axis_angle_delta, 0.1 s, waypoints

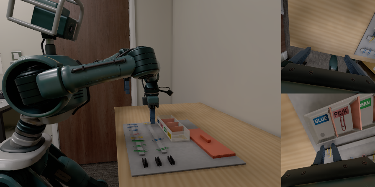R 444 48 32, 1 -1 -100, -9 -100 1, 22. L 344 282 146, 0 0 -100, 0 -100 0, 110. Base. Camera 258 -800 305, 15 98 -16, 99 -16 -2

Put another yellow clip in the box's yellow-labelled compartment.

right position: 0.0 -0.2 -0.6
left position: 0.0 0.0 0.1
base: 0.0 0.0 0.0
